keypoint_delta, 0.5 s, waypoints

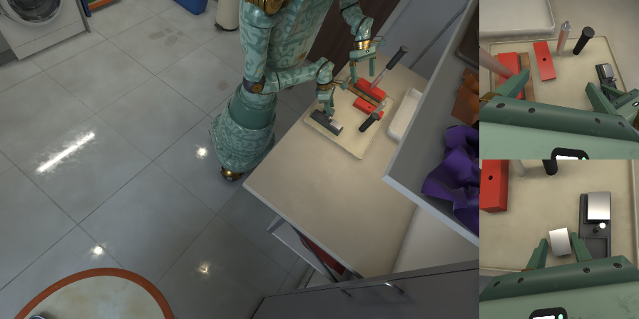R 579 853 802, 53 82 -24, -41 1 -91, 45. L 698 734 904, 35 73 -59, -86 0 -51, 110. Base. Camera 1742, 16 86 49, 98 -18 0

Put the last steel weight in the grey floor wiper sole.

R498493499483500460518500540 L500500500 B500500500
